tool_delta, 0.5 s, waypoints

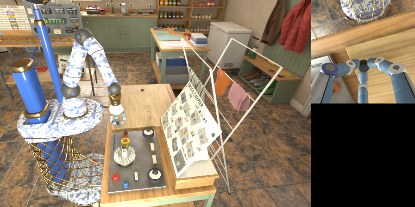R -218 797 957, 0 100 1, 60 -1 80, 17, tips 0 -15 146, 15 9 146, -15 8 146. Base. Camera 837, 2 56 83, 100 -4 0

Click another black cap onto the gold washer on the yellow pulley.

R400444448500499518485t500506497i492496496m507495496 B500500500
